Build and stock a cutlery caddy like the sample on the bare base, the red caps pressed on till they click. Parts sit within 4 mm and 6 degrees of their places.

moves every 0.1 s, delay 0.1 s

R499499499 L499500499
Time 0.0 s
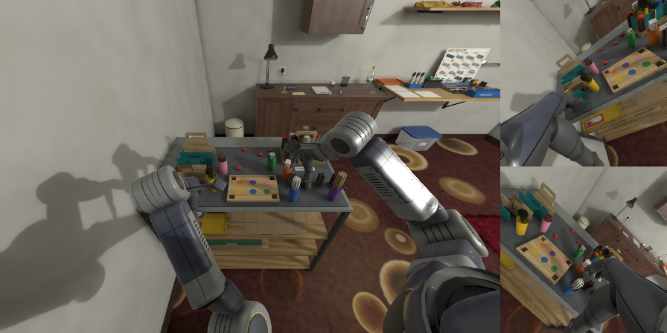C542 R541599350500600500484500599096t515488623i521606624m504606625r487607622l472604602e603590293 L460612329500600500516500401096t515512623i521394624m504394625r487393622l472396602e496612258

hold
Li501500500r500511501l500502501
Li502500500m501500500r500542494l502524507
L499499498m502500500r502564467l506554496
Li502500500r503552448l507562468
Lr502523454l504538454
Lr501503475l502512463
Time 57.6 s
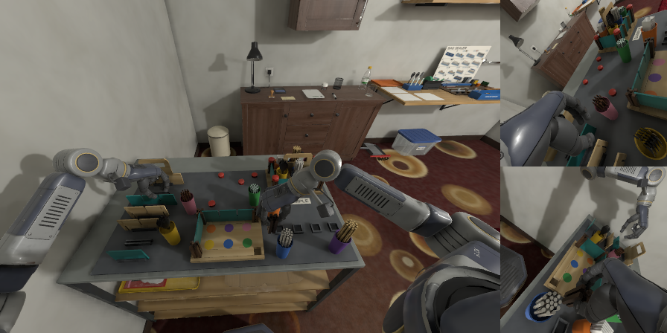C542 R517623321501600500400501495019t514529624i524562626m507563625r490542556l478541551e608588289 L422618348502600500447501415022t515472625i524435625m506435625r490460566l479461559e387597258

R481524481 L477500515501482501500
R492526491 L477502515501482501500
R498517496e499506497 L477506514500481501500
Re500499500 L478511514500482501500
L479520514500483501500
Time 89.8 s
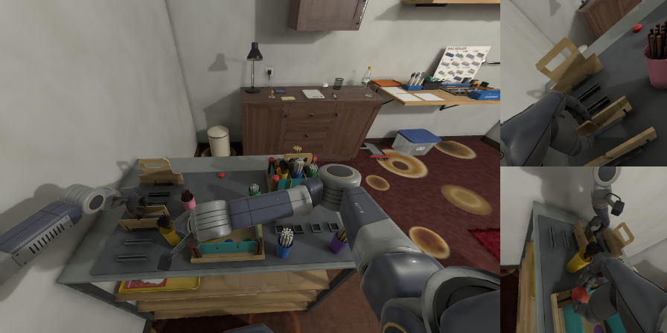C542 R458631310501600500420501561022t516527624i524564625m506565625r490543556l478542551e554582320 L397645348500600500505500400023t515472624i524434626m506434625r490460566l479461559e377582247

R502505499
R501502499
R501501499
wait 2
Rt501513496i499494498m500493497 L502498500t500496500i500506499m500504500
Rt500504499i499498499m500497499 Lt500495500i500507499m500505500
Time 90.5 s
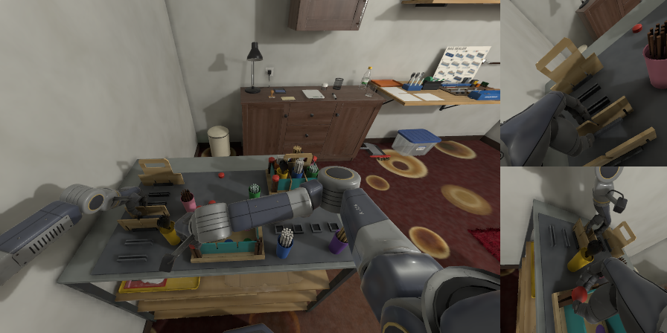C542 R458633311500600500420500561022t516527624i524564625m506565625r490543556l478542551e554583319 L397645348500600500505500400023t515472624i524434626m506434625r490460566l479461559e377582247

Rt500499500i500501500m500501500 L502498500i500506500m500505500
Rt500498500i500503500m500502500 Lt500496500i500504500m500505500
Rt500497500i500504500m500504500 Lt500496500i500504500m500505500
R501498499t500496500i500504500m500504500 Lt500496500i500505500m500505500
R503486500t500494500i500508500m500509500r500498504l500498504 Lt500496500i500505500m500505500
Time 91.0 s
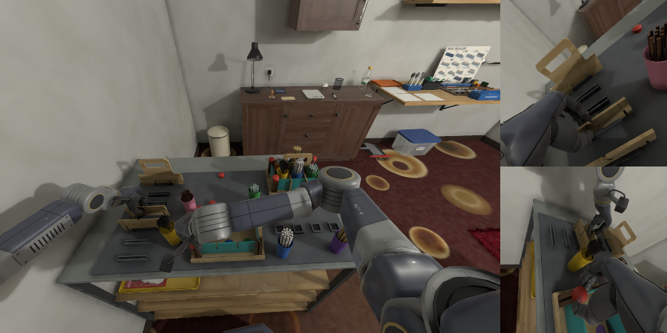C542 R458633310501600500420501561028t516524624i524567625m506567625r490543556l478542551e554583319 L397644349500600500505500400009t515466624i524442625m506442625r490460566l479461559e377582247

R507475500m500507500r500499504l500499503e505487503 Lt500496500i500505500m500505500
R523475504t499497500r500498507l501498506e523486502 Lt500496500i500504500m500505500
R540479508500501501500r500500504e542489497 Lt500496499i499502499m500501499
R551485510500502500500r500500504l500500503e553492492 Lt501491497i498504498m499503498r500499498l500500498
R554489510r500500502l500500502e555496485 Lt501485494i498506497m499505496r500500497
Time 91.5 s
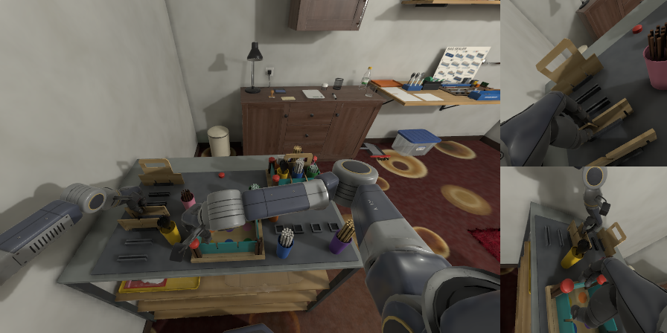C542 R468623313500600500421500561042t515518624i524575625m507575625r490541562l479539557e565578320 L397644349500600500505500400001t515463625i524447626m507447626r490460566l479461559e377582247

R553491511500501500500r500500502l500500502e557496479 Ll500500497
R552490510499502500500i499500500e556494474 Lt501486495i498508497m500507497r500500497
R552491510r500499501e554495468 Lr500500497l501499498
R552491511500501500500r500499501e551495462 L501499499r500500497l501499498
R553491511500502500500e548495457 Lr500500497l500499498
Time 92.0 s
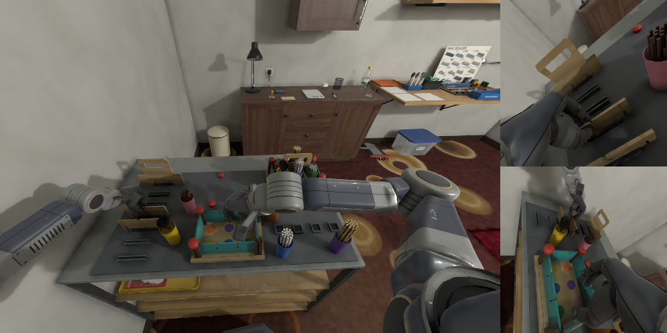C542 R496618318500600499423500563042t515518624i524575625m507575625r490541565l478539559e595576307 L397644349500600500505500400000t515461624i524447625m506447625r490460562l479460556e377582247

R554491511e542497453 L501497499
R553490511500501500500e536498451 L501485499r500499497l500500498
R553491510500502499500e530496452 L501472499
R553491510e524498453 L500460499l500499498
R552491510500501500500e517502456 L501453499
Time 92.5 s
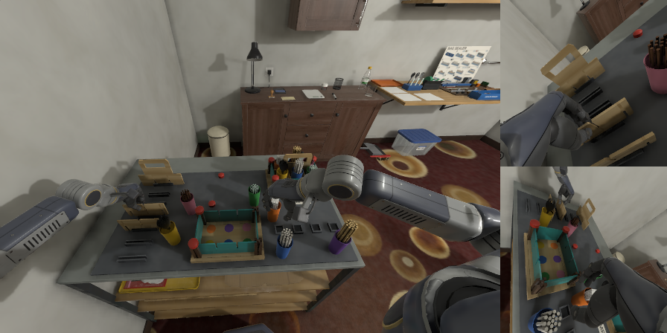C542 R525613325500600500425500566042t515518624i523575625m507575625r490540566l478539559e617574280 L397639349500600500505500400000t515461624i523447625m507447625r491459558l479459553e376579247

R547491510500501500500e512501464 L504451499500502500500r499499499l500499498
R540493508500501500500e507501473 L510453498500504500500
R523496504 L520458496500509500500
R507499501 L530465494500514500500r500499499
L535477493499517500500
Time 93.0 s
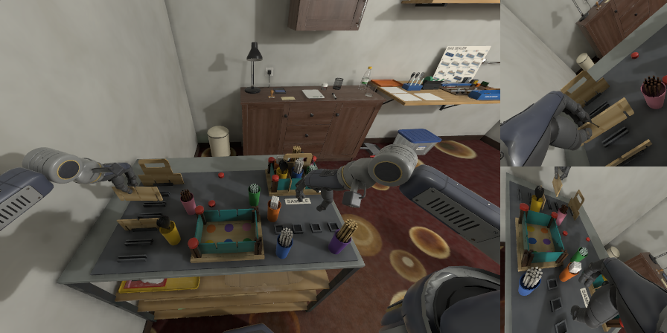C542 R546609330499600500426499567042t515518624i523575625m507575625r490540566l478539559e623575262 L401614348500600500497500400000t515461624i523447625m507447625r490458557l478458551e374566248

L537488492499518500500e502495509
L538495492500518499500e503500510
L538498492500518499500e503504510
L538499492500519500500e504504513
L538500492500519500500e504505513
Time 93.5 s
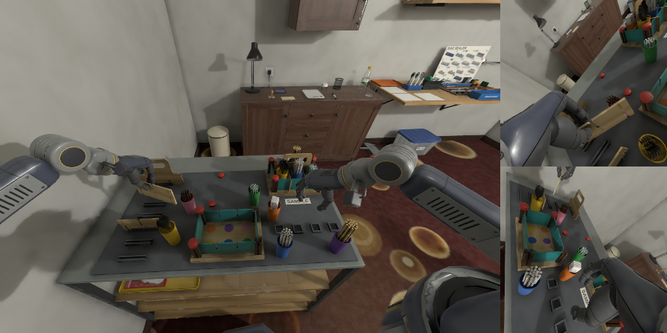C542 R547610330500600500426500567042t515518624i523575625m507575625r490540566l478539559e623574262 L422607344500600500465500406000t515461624i523447625m507447625r490458556l478458551e375565252

L538499493500518499500e506505516
L538499493500518499500
L537500492500518500500
L538500491500518500500
L538499492500518499500e511502522
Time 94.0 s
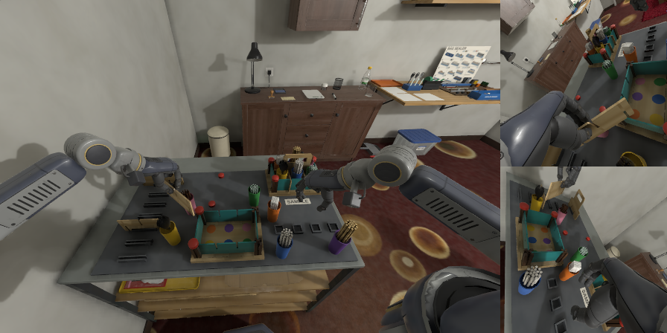C542 R547610330500600500426500567042t515518624i523575625m507575625r490540566l478539559e623575262 L442607341500600500434499425000t515461624i523447625m507447625r490458556l478458551e378568261

L538499492500518499500e511501521
L537499492500518500500
L537499492500518500500
L537500492500518500500
L537500492500518499500e519501525
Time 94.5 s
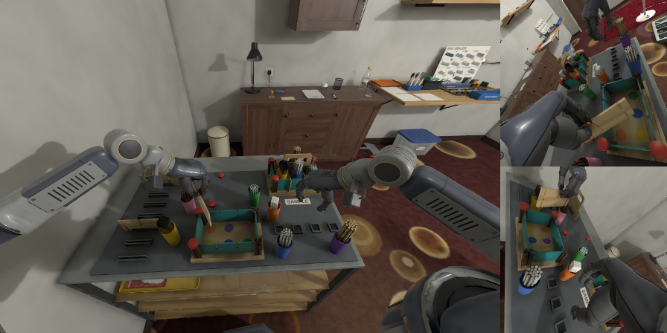C542 R547610330500600500426500567042t515518624i523575625m507575625r490540566l478539559e623575262 L463607337500600500412500452000t515461624i523447625m507447625r490458556l478458551e385569273

R500499499 L538500492500518499500
L537502492500518500500
L536510492500517500500
L533519493500516499500
L522526495501511499500e516512511
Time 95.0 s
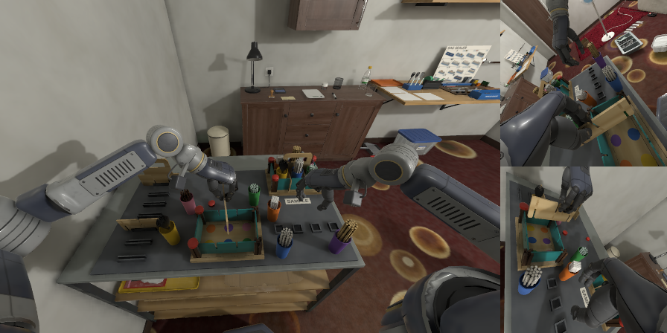C542 R547609330499600500426500567042t515518624i523575625m507575625r490540566l478539559e623574262 L484609333500600499401500484000t515461624i523447625m507447625r490458556l478458551e397571286

L510528497501505500500e507511503
L502517498
hold
hold
L499499499500500500500
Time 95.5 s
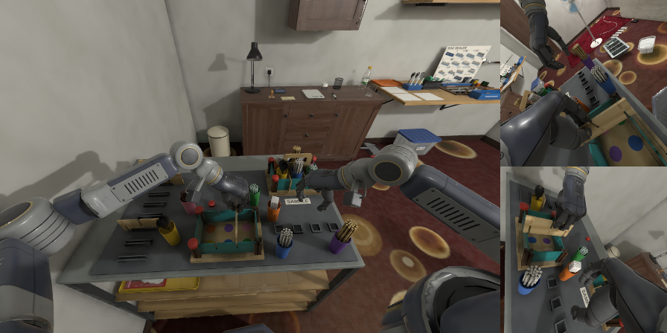C542 R547610330499600500426500567042t515518624i523575625m507575625r490540566l478539559e623574262 L490619332500600500400500495000t515461624i523447625m507447625r490458556l478458551e402576289

hold
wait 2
R498499499 L498500498
hold
hold
L499499499
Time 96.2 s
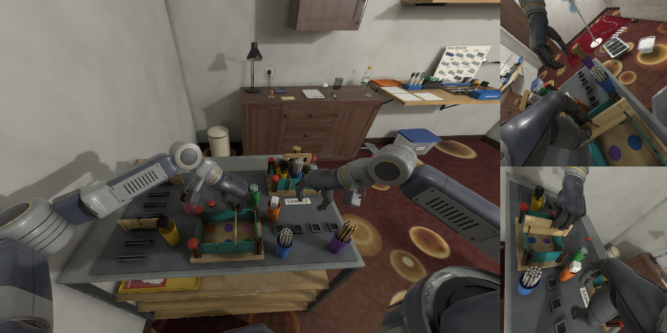C542 R546609330499600500426500567042t515518624i523575625m507575625r490540566l478539559e623574262 L490619331500600500400500495000t515461624i523447625m507447625r490458556l478458551e401576289

hold
L499501499500500499500
L499505498500501496500
L499509497500501496500
L499512498500500498500
L499514498
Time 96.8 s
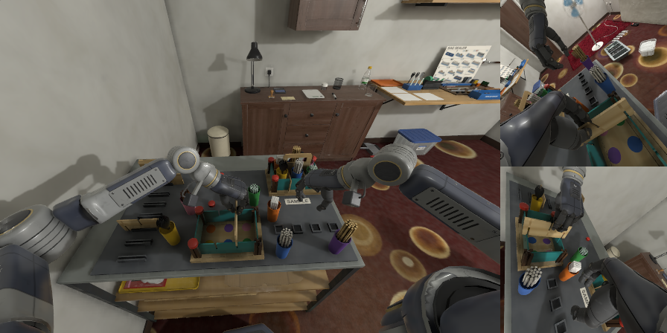C542 R546609330499600500426500567042t515518624i523575625m507575625r490540566l478539559e623574262 L490622331504600500400504495000t515461624i523447625m507447625r490458556l478458551e401580287

L499513499
L499509499
L499504499
Lt502486495i499507498m499507496r500499500
hold
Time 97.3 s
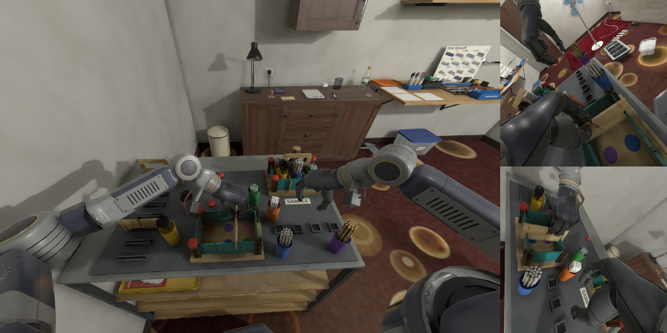C542 R546609330499600500426500567042t515518624i523575625m507575625r490540566l478539559e623574262 L490628331504600500400504495000t515461624i523447625m507447625r490458556l478458551e401583286

hold
hold
L500501499
L500504499
L500505499
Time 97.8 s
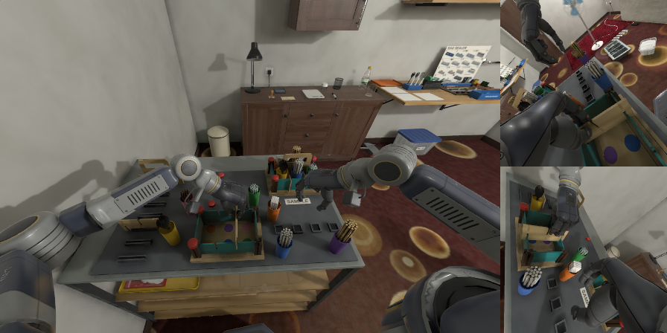C542 R546609330499600500426500567042t515518624i523575625m507575625r490540566l478539559e623574262 L490628331504600500400504495000t515462624i524447626m506447625r490457556l478458551e401583286

L499505499499500500500
L499505499
L500505499
L500505499
L499505498
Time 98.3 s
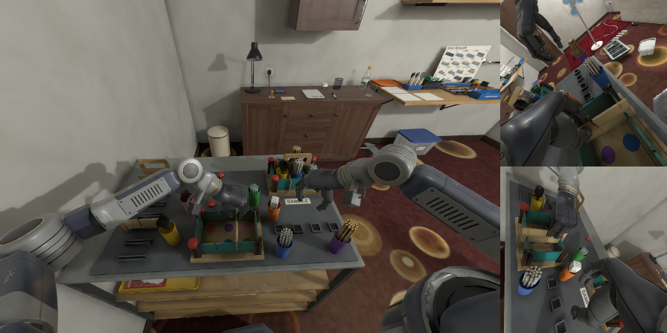C542 R546609330499600500426500567042t515518624i523575625m507575625r490540566l478539559e623574262 L490631331504600499400504495000t515462624i524447626m506447625r490457556l478458551e401585286

L499505498e500500500
L499505499
L499505499
L500505499
L500505499
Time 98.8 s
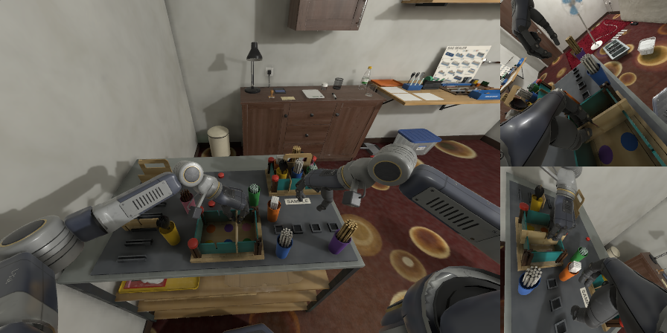C542 R546609330499600500426500567042t515518624i523575625m507575625r490540566l478539559e623574262 L490634331504600499400504495000t515462624i524447626m506447625r490457556l478458551e401586285

L499505499
L499505499
L499505499
L500505499
L500505499
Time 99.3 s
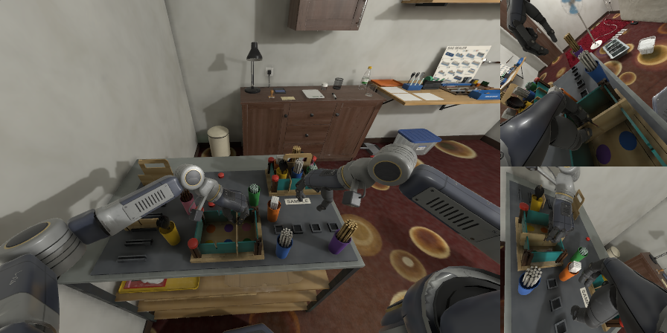C542 R546609330499600500426500567042t515518624i523575625m507575625r490540566l478539559e623574262 L490638331504600498400504495000t515462624i524447626m506447625r490457556l478458551e402588285

L500505499
L499505499i498507497m499506497
L499504499
hold
hold
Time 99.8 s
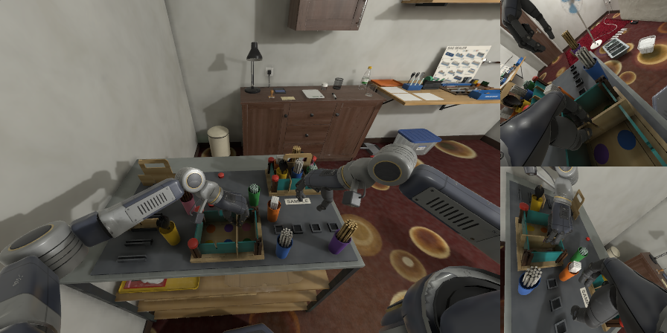C542 R546609330499600500426500567042t515518624i523575625m507575625r490540566l478539559e623574263 L490640331504600499400504495000t515462624i524448626m506447625r490457556l478458551e402590285

Rt500499500i500501500m500501500 Lt501489496i498506498m500505498
Lt500496499i499502499m500502499
Lt500501500i500499500m500499500
Lt500502500i500498500m500498500
Lt500503500i500497500m500497500
Lt500504500i500496500m500496500
Lt500509500i500489500m500490500r500500503l500501501
Lt500506500r500501504l500502505
Lt500504500r500504505l500502504
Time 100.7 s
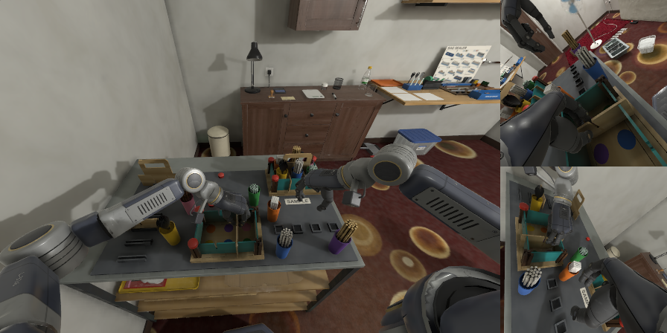C542 R546609330499600500426500567044t515517624i523576625m507576625r490540566l478539559e623574262 L490640331504600499400504495011t515467624i524442626m506441625r490457557l478458551e402590284

Lr500502505l501501506
Lr500500504
Lr500499503l501500504
R498500499 L499498498r500500502l500500502
R486505504500502500500 L497486498r500500502e496491501
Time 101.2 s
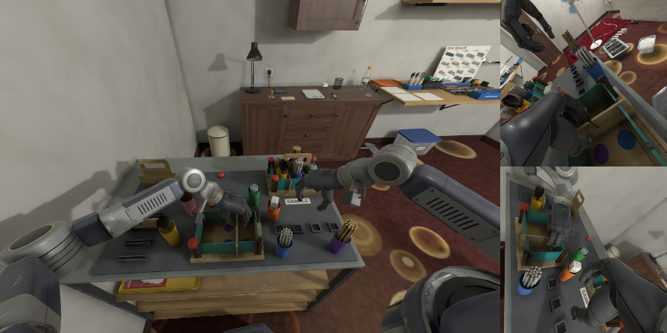C542 R546609330499600500426500567044t515517624i523576625m507576625r490540566l478539559e623574262 L490640331504600499400504495022t515472624i524434626m506435625r490459564l479460558e402590284

R471510509500503499500 L494471498500498500500r500501501e492483501
R461513514500503499500 L483464498500495500500e485481495
R456515516501504500500 L470464496500492500500r500500501
R454515516501504500500 L459471495500488501500
R454515516501504500500 L452480493500485501500e470490468
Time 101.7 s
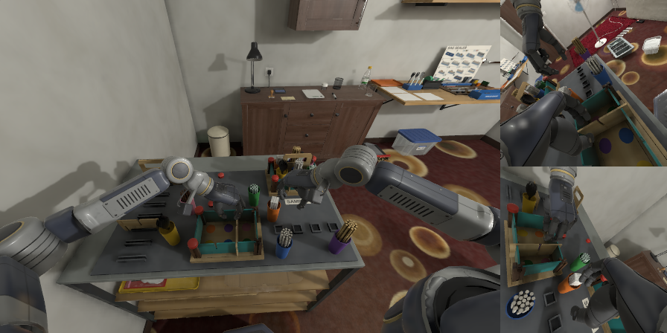C542 R531615336500600499429501571044t515517624i523576625m507576625r490540566l478539559e617574279 L483626330504600499401504488022t515472624i524434626m506435625r490460566l479461559e395582281

R455515516500504500500 L449486493500484501500e470492463
R455515516500504500500 L448488493500484501500e474495461
R455516516501504500500 L448488493499484501500e478495461
R456516516501504500500 L449488493499485501500e482493463
R456516516501504500500 L449489493500485501500e485495462
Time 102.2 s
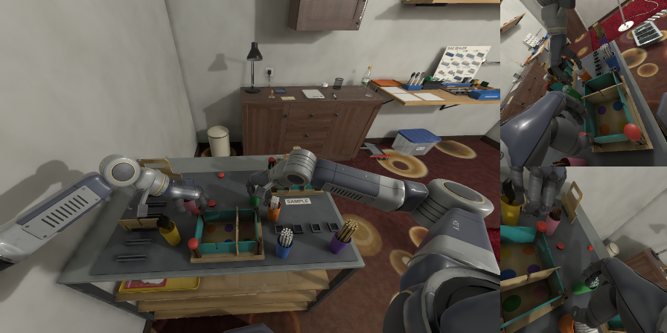C542 R506624346501600499435501576044t515517624i523576625m507576625r490540566l478539559e599577303 L455618327503600500409502459022t515472624i524434626m506435625r490459566l479461559e380578261

R456516516501504500500 L449488494500484501500e488494464
R456516516501504501500 L449488493500484501500e491493466
R457515517501504501500 L450489493499485501500e493494468
R457515517501504500500 L455490494499486501500e496495475
R457516517500504500500 L464491496500488501500e497495480
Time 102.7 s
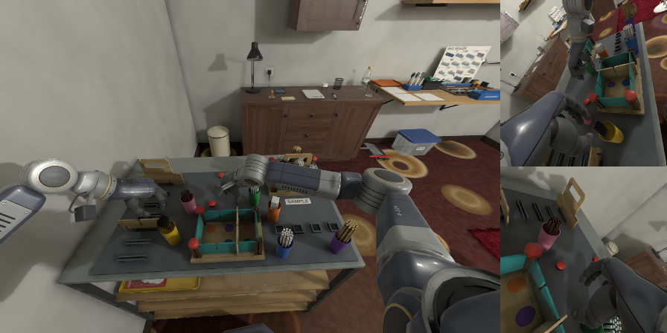C542 R482633355501600500441501580044t515517624i523576625m507576625r490540566l478539559e575581316 L427612324501600500425501434022t515472624i524434626m506435625r490459566l479461559e374575240

R459519516500504500500 L479495497500493501500
R464521515501504501500
R477523510 L501499499
R490524505e484509497
R498516502e493505498
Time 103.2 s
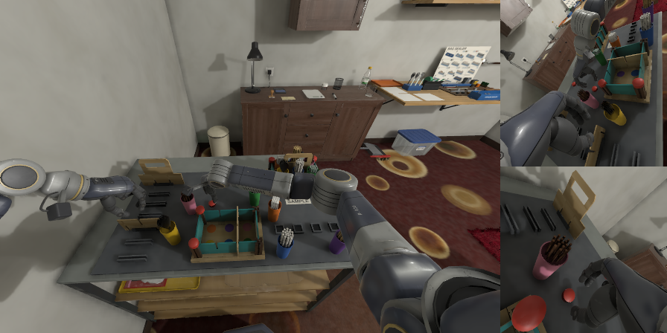C542 R462644363501600499446501584044t515517624i523576625m507576625r490540566l478539559e552585319 L417609323501600500433500426022t515472624i524434626m506435625r490459566l479461559e374574234

L502499499
hold
hold
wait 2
R502499499 L502499499
R503499499 L503499499
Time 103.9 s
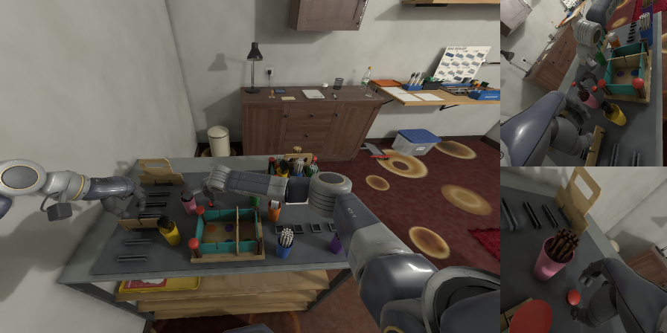C542 R461649364500600500446500584044t515517624i523576625m507576625r490540566l478539559e550587318 L417610323500600500433500426022t515472624i524434626m506435625r490459566l479461559e373574234

hold
R502499500
hold
hold
R500506498
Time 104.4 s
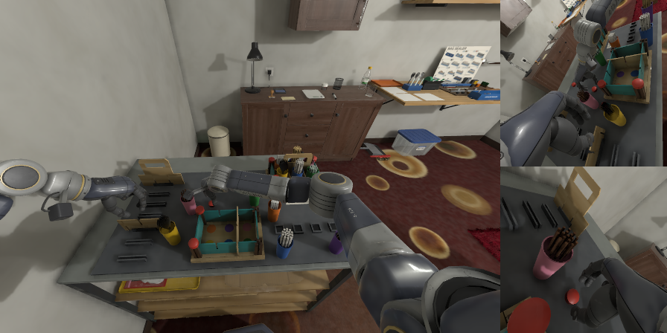C542 R461649364500600500446500584044t515517624i523576625m507576625r490540566l478539559e551587318 L417609323500600500433500426022t515472624i524434626m506435625r490459566l479461559e373574234

R500513498500501500500
R500516498
R500514498
R501508499
hold
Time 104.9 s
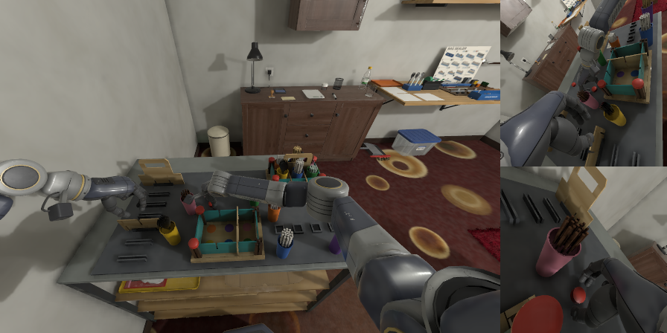C542 R461655364501600500447500585044t515517624i523576625m507576625r490540566l478539559e549590317 L417609323500600500433500426022t515472624i524434626m506435625r490459566l479461559e373574234

hold
hold
Rt500505500i500496500m500495500
hold
Rt500505500m500495500
Rt500504500i500496500m500495500
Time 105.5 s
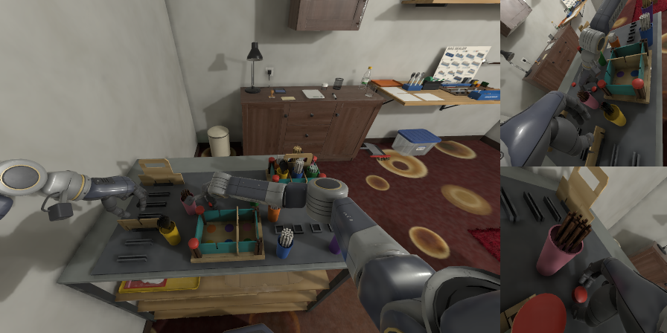C542 R461656364500600500447500585037t515521624i523573625m507573625r490540566l478539559e549590317 L417609323500600500433500426022t515472624i524434626m506435625r490459566l479461559e373574234

Rt500504500m500495500
Rt500504500i500497500m500495500
Rt500504500i500497500m500495500
Rt500504500i500497500m500495500
Rt500499500i500497501m499500500
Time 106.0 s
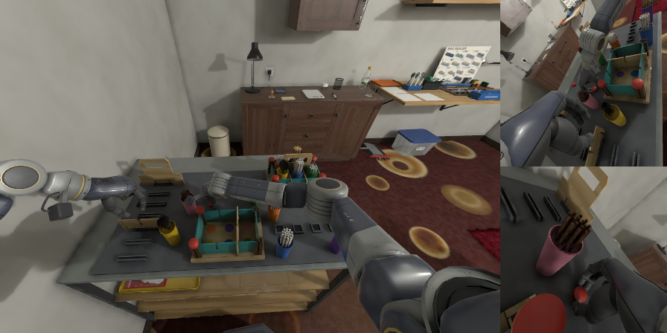C542 R461656364500600500447500585027t515525624i523569625m507567625r490540566l478539559e549590317 L417609323500600500433500426022t515472624i524434626m506435625r490459566l479461559e373574234

Ri500497501m500501500
Ri500496500
Ri500494500
Rt500505499i500497499m500497499
Rt501511498i500497499m500495498r500500498l501500498
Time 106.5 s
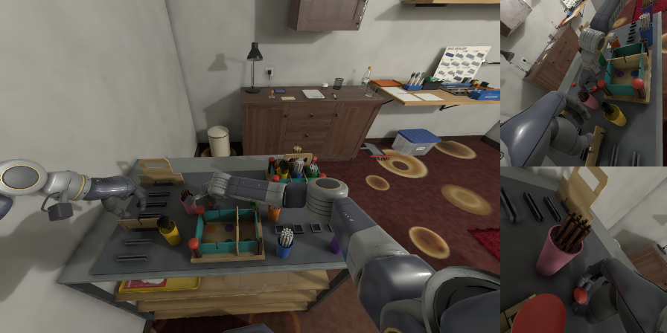C542 R461656364500600500447500585027t515524625i524564626m506567626r490540566l478539559e549590317 L417609323500600500433500426022t515472624i524434626m506435625r490459566l479461559e373574234

Rt501512497i499497498r500500497
Rt501511498i499495499m500496499l501500497
Rt501512497i499494498m499495498r500500497
Rt501513497i499492498m499494498r500500497l501500498
R501493499l500500498 L500500501500498500500
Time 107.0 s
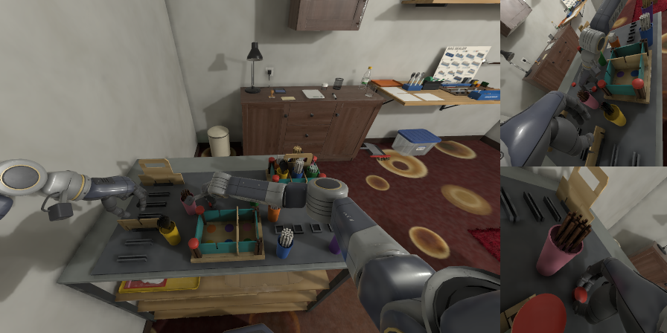C542 R461656364500600500447500585023t515526624i524565626m506565625r490540563l479539556e549590317 L417609323500600500433500426022t515472624i524434626m506435625r490459566l479461559e373574234

R501482499i499493498m500494498r500500497l500500498 L496503503500494500500
R502470499l500500498e503484506 L492505504500489500500
R503461498e505479507 L489507506500486500500
R507457496r500501498l500501498e510480506 L487509507500484500500
R515458493e516482505 L486510508501483500500
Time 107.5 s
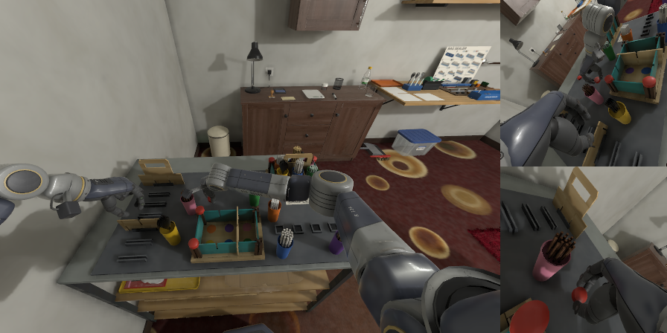C542 R461644363500600500447500585023t515526624i524564625m506565625r490540559l479539554e551585319 L414612325501600500444500417022t515472624i524434626m506435625r490459566l479461559e373574233

R524464489t502514497 L487510508501483501500
R534473485t502516496i499492498m500493498r499501499l500501499 L487511508500483501500
R540483482t502518495i499491497m500492497 L487514508500483500500
R544492480499499500500t502518495i498490497l500501499e542499490 L487517507500483500500e500502502
R545498479r500501499e544500487 L486522507500483501500e501503503
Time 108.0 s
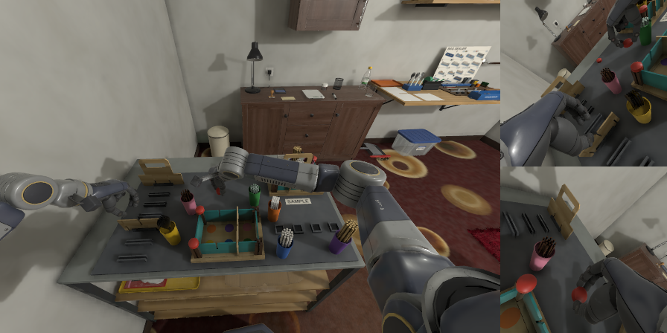C542 R475627357500600501447500585023t515527624i524564625m506565625r490541557l478541552e567579319 L405619330501600500474500404022t515472624i524434626m506435625r490459566l479461559e373575232

R545500479e543502483 L486528508501483501500e502509505
R544500479e542504479 L489533507501485500500e503515505
R543500480e540503477 L492538505500489500500
R537502483e533503478 L495536502500493501500
R526506488e522504483 L498530500
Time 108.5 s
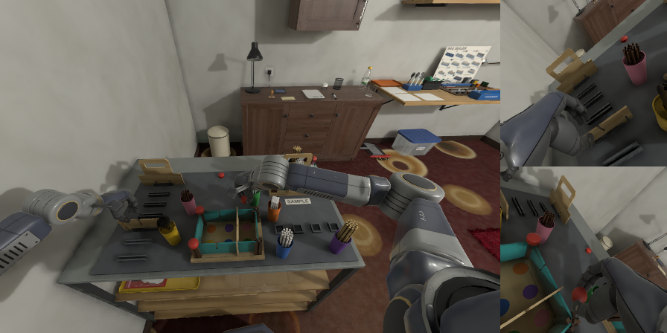C542 R499626346500600500446500584022t515527624i523564625m506565625r490542556l478542551e591579309 L398635335501600500502500400022t515472624i524434626m506435625r490459566l479461559e375581233

R514506493t502515496i499492498m500493497r500501499e512503490 L500519500500499500500
R505503497t502512497i499493498m500494498 L500508500
R501501499
R500500499t501513497
hold
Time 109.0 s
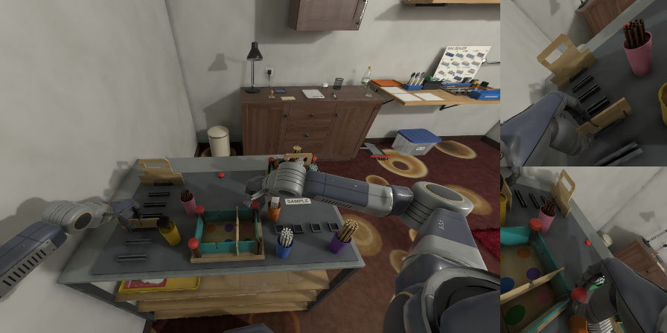C542 R506628343500600500446500584023t516526624i524564626m507565625r490543556l478542551e598581303 L398645335501600500505500400022t515472624i524434626m506435625r490459566l479460559e376585234

hold
hold
L500498499
hold
hold
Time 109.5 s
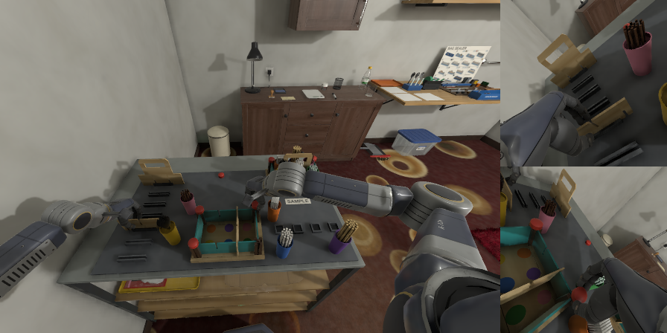C542 R506628343500600499446501584023t515526624i524564625m507565625r490543556l478542551e598581303 L397644335501600500505500400022t515472624i524434626m506435625r490459566l479461559e376585234

hold
R501503500
R500506500
R500507500
R500506500
R501506499
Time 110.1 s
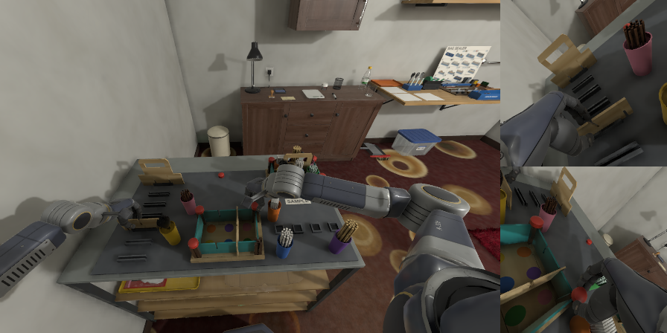C542 R506631343500600499446501584023t515526624i524564625m507565625r490543556l478542551e597582303 L397644335501600500505500400022t515472624i524434626m506435625r490459566l479461559e376585234

R501506499
R501504499
hold
Rt501515496
Rt501517495i499492497m499493497
Rt501513497i499493498m500494498 Lt500496500i500506500m500504500
Rt500504499i500498499m500498499 Lt500495500m500505500
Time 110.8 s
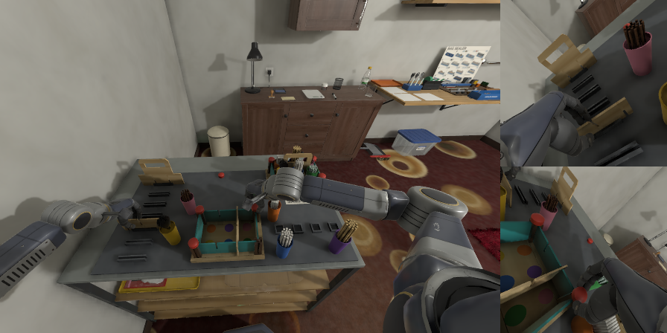C542 R506633343500600500446500584023t515527624i524564625m506565625r490543556l478542551e597583303 L397644335501600500505500400022t515472624i524434626m506435625r490459566l479461559e376585234

Rt500499500i500501500m500501500 Lt500495500i500507500
Rt500498500i500502500m500502500 Lt500495500i500507500m500505500
Rt500497500i500504500m500504500 Lt500496500i500507500m501505500
Rt500496500i500505500m500505500 Lt500496500i500507499m501505500
Rt500493500i500509500m500509500r500498504l500499504 Lt500495500i500505499m500505500
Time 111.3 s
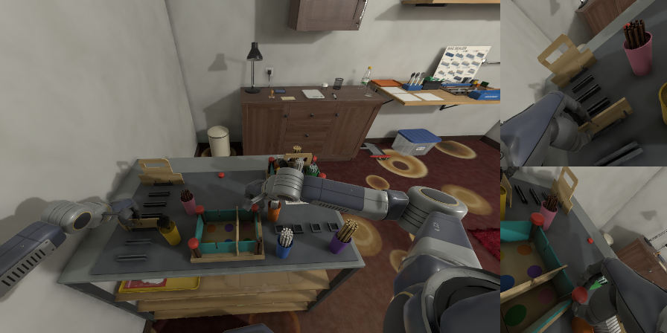C542 R506633343500600499446501584028t515524624i524566625m506567625r490543556l478542551e597584303 L397644335501600500505500400006t515465624i524444626m506442625r490459566l479461559e376585234

Rt500495500r500499503l500499503 Lt500497500i500502500m500505500
Rr500498507l501498506 Lt500496499i499503499m500501499r500500499
Rr500499504l500499503 Lt501491497i498506498m500503498r500500497l500500498
Rl500500503 Lt501486494i497508496m499505496
Rr500500502l500500502 Lr500500497l501500497
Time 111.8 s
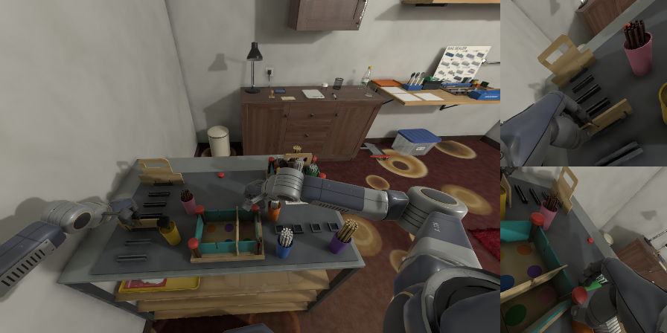C542 R506633343500600499446501584042t515518624i524575625m506576625r490541562l478539556e597584303 L397644335501600500505500400001t515463625i524447626m507446625r490459565l479460559e376585234

Rr500500502 Lt501485495i498510497m499506498r500500497
Rr500500502 Lt502486495l501499498
R501498499t500501500r500500502l501500501 L500497499m500506498r500500497l500500498
R501489499r500500502 L501486499
R503478498500499500500 L501472499t501485495r500500497l500500498
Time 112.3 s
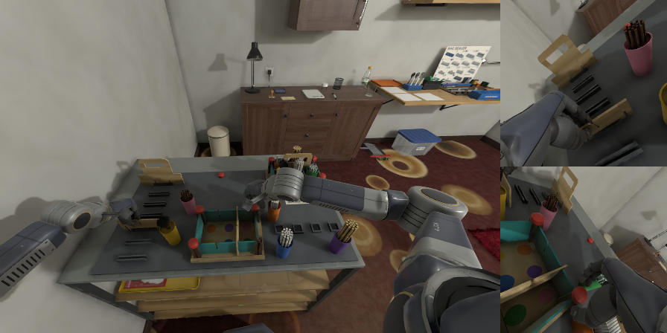C542 R506633343500600499446501584043t515518624i524575625m506576625r490540565l478539558e597583303 L397644335501600500505500400000t515462624i525448626m506448625r490459561l479460555e376585234

R513472494500497500500e512482495 L501460499
R526471491500496500500e524480484 L501454499r499499497l500499498
R536476488500494500500e532485472 L505451500500502500500
R542482485500492500500e535491462 L510452502500505500500
R545484485500492500500e534493456 L519458506500510500500t502485495i497508497r500499499l500499499
